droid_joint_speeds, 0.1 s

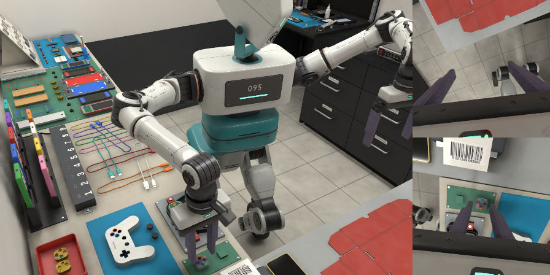R joints 110 37 -111 66 -73 89 12, 574 -304 56, 0 0 -100, 24 -97 0, 42. L joints -30 132 44 97 126 -91 33, 429 313 175, 0 0 -100, 0 -100 0, 128. Torso joints 209. Base. Camera 1082 -444 766, -78 23 -57, 28 96 0

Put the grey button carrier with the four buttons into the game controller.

[0.00, 0.01, 0.00, 0.00, 0.00, 0.00, -0.01, 0.67, 0.00, 0.01, 0.00, -0.01, 0.00, 0.00, 0.00, 0.00, 0.000, 0.000, 0.000, 0.00]
